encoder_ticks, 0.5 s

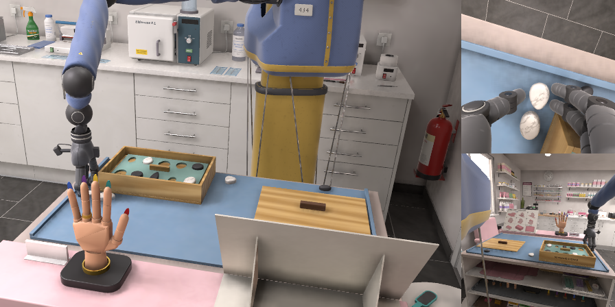R joints 87 78 -118 82 -59 3 -82, 588 -810 872, 0 0 -100, -100 5 0, 41, tips 0 -33 176, 15 31 178, -15 31 178. Torso joints 872. Base. Camera 1942 -504 1629, -90 10 -42, 9 99 5
3038,2936,704,2977,1377,2086,1112,41,0,-33,176,15,31,178,-15,31,178,872,0,0,2048

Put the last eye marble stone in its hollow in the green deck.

3037,2936,704,2976,1379,2087,1112,16,0,-24,176,15,25,178,-15,23,178,872,0,0,2048
